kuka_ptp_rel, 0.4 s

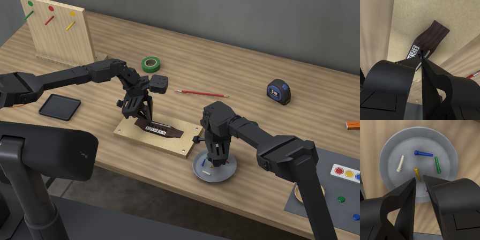R joints 49 33 77 -1 70 118, 385 -94 23, 1 -1 -100, 93 37 1, 14. L joints 33 29 80 18 60 -58, 465 136 54, 2 -34 -94, 99 10 -1, 6. Camera -628 -434 1314, 64 28 -72, 32 -94 -8

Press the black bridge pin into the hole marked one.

R: PTP_REL {A1 -0.20, A2 0.09, A3 0.56, A4 0.53, A5 -0.64, A6 -1.83}
L: PTP_REL {A1 0.05, A2 -0.52, A3 3.15, A4 0.59, A5 -4.26, A6 -0.36}
L: GRIP(0.0)
